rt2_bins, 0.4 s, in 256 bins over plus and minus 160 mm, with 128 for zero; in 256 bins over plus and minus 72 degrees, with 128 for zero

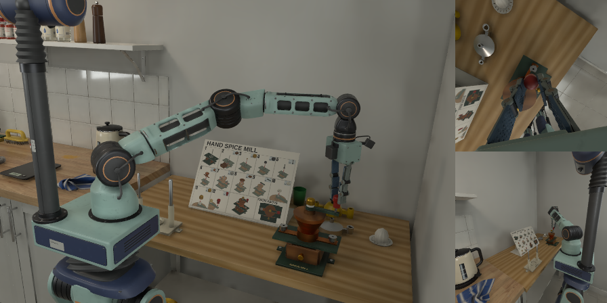R 386 -573 239, 6 -1 -100, -71 -71 -3, 28. Base. Camera -758 -688 706, 88 38 -29, 41 -91 3

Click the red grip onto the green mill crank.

0 128 128 119 128 128 128 255 128 128 128
